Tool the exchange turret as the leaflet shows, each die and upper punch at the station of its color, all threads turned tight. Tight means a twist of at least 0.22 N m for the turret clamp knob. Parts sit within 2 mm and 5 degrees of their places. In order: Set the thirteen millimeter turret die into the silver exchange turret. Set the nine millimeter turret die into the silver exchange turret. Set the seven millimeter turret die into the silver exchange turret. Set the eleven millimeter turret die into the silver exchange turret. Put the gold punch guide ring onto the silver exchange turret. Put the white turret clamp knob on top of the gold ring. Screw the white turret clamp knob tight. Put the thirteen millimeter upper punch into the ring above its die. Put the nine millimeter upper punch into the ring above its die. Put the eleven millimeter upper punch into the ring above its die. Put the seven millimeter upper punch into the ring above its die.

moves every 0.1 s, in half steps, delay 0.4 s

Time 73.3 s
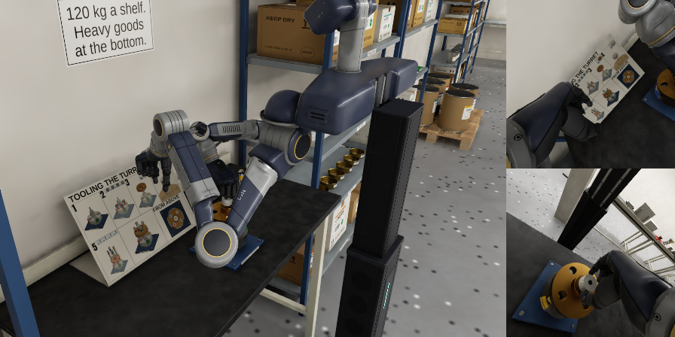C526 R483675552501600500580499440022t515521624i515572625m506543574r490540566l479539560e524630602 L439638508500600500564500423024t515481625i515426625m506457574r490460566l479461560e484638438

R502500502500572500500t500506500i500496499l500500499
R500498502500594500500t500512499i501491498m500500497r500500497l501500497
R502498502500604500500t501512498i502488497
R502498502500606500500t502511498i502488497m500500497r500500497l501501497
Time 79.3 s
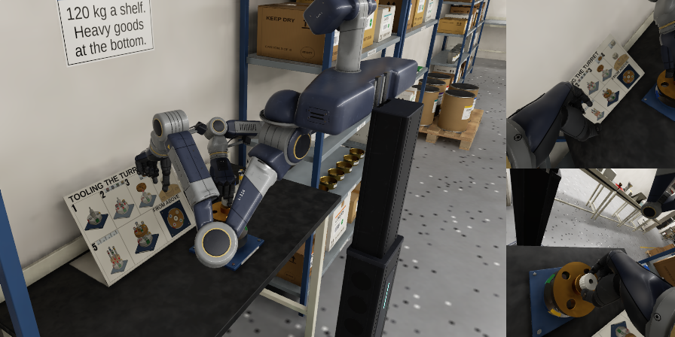C526 R483676552500600501519501402017t514525624i515570625m506544571r490540563l479540556e540640613 L439638508500600500564500423024t515481625i515426625m506457574r490460566l479461560e484638438

R500498502498606498500
R503498504502606500500m500500497l500501498
R503498504502606500500i502486497m500501498r499501498
R503500504502606500500
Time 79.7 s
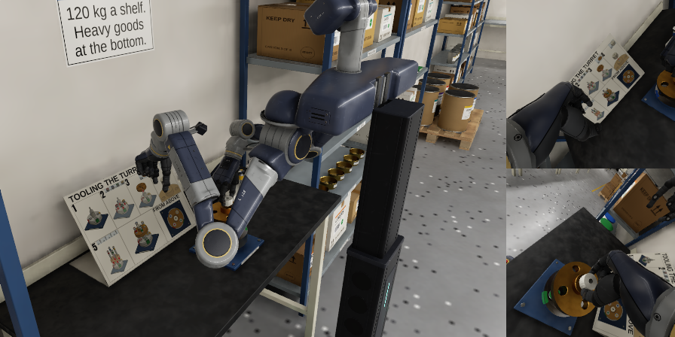C526 R483676552500600501443501418016t515526624i515570625m506544567r490540559l479540554e556652613 L439638507500600500564500423024t515481625i515426625m506457574r490460566l479461560e484638438

R503500504502606500500
R503500504502604500500e435488455
R503500504502594500500
R503500506502578500500
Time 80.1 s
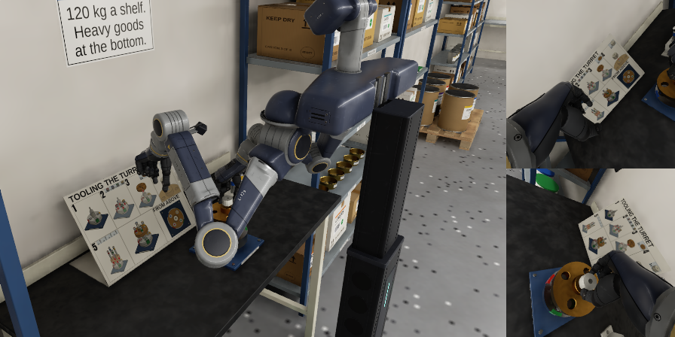C526 R483676551501600499401501483017t516525625i515570625m506544564r490541557l478541552e561660602 L439638507500600500564500423024t515481625i515426625m506457574r490460566l479461560e484638438

R503498504500544500500
R503498504500516500500
hold
hold
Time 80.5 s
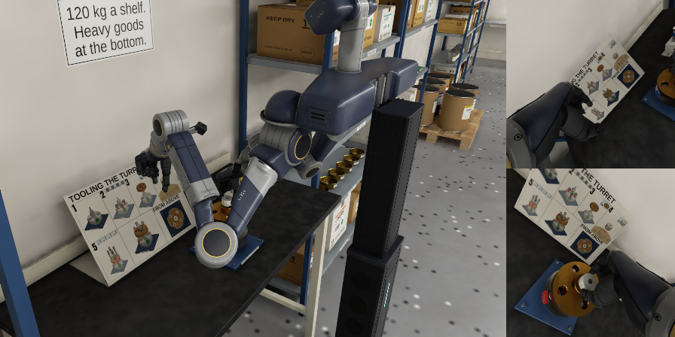C526 R483675552500600500421500561017t516525625i516569625m506545563r490542556l478541551e548659589 L439638507500600500564500423024t515481625i515426625m506457574r490460566l479461560e484638438

R504498501500500500500
hold
hold
hold
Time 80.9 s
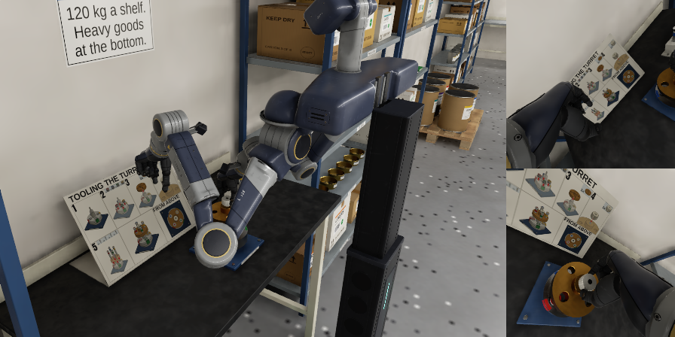C526 R483675552500600500430500571018t517524625i516568625m506545563r490542556l478541551e546658588 L439638508500600500564500423024t515481625i515426625m506457574r490460566l479461560e484638438

R504498501500500500500
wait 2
Rt499515496m500500499r500501499l500501499
hold
R504500501500498500500t500507499i501494499
R503500504500496500500t501500500i500501500m500500501r500499501l500499501
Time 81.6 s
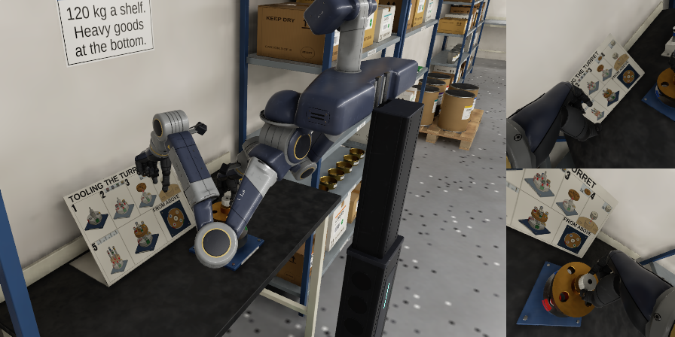C526 R483675552499600500430500572018t516524625i516569625m506545563r490542556l478542551e546658587 L439638507500600500564500423024t515481625i515426625m506457574r490460566l479461560e484638438

R503500504500484498500t500498500i500502500m500500501
R505500503500464500500t500498500i500503500
R502500502498440500500t499497500i500504500
R502500502498416500500i500502500e555512545
R502498500500402502500t500498500i500501500
R504496499500400502500t499499500m500499505r500499502l500500502
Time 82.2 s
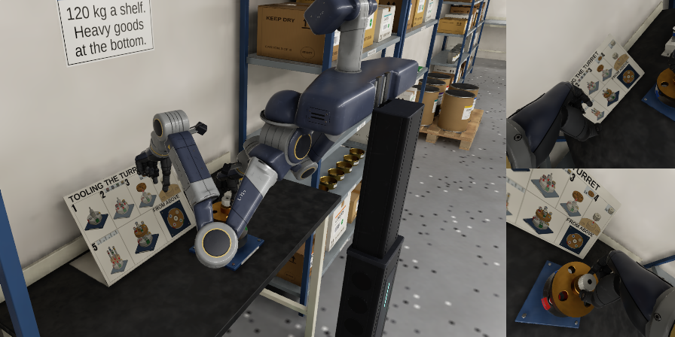C526 R483675552500600500424500566021t517522625i516570626m506545563r490541556l478541551e547659588 L439638507500600500564500423024t515481625i515426625m506457574r490460566l479461560e484638438

R504496497498400502500i499500500m500500506r500499506l501500503e533490549
R502498498498400502500m500500506l501499503
R502498500498400500500t499501500m500500505l501497504
R502498500498398500500m500499505r500500502l501498503
